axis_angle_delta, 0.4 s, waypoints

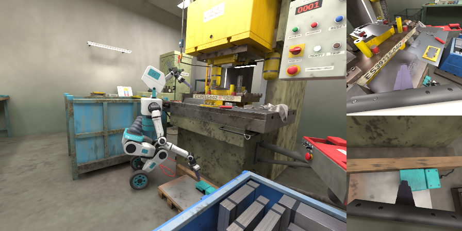R 471 -424 74, 40 2 -92, 18 -98 6, 0. L 469 -83 957, 69 -39 -61, -49 -87 0, 0. Base. Camera -150 -1609 890, 27 95 -16, 96 -26 4

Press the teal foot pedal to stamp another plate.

right position: 0.3 -0.2 -4.1; rotation: -0.85 -0.47 -0.25 0.4; gripper: 0.0
left position: 0.0 0.0 0.0
base: 0.0 0.0 0.0
